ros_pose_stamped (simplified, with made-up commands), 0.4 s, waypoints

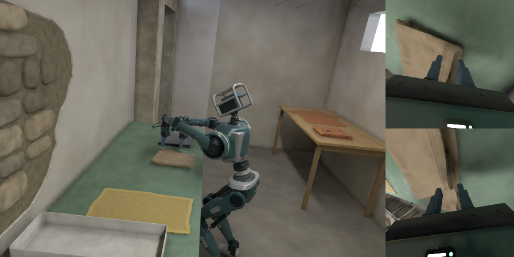R 406 6 58, -22 49 -84, 36 -76 -53, 34. L 529 69 59, -21 45 -87, 37 -79 -49, 34. Base. Camera -551 1750 866, 43 -85 -31, -88 -47 10
right_pose: {position: {x: 0.4063, y: 0.0063, z: 0.0582}, orientation: {x: -0.938, y: -0.208, z: 0.056, w: 0.273}}
right_gripper: {position: 0.0341}
left_pose: {position: {x: 0.5291, y: 0.0687, z: 0.0592}, orientation: {x: -0.944, y: -0.212, z: 0.054, w: 0.249}}
left_gripper: {position: 0.0342}
base: {forward: 0.0000, left: 0.0000, turn_left: 0.000}

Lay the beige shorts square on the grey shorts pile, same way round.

right_pose: {position: {x: 0.3985, y: 0.0092, z: 0.1079}, orientation: {x: -0.965, y: -0.213, z: 0.030, w: 0.150}}
right_gripper: {position: 0.0389}
left_pose: {position: {x: 0.5278, y: 0.0741, z: 0.1057}, orientation: {x: -0.965, y: -0.216, z: 0.031, w: 0.148}}
left_gripper: {position: 0.0399}
base: {forward: 0.0000, left: 0.0001, turn_left: 0.000}
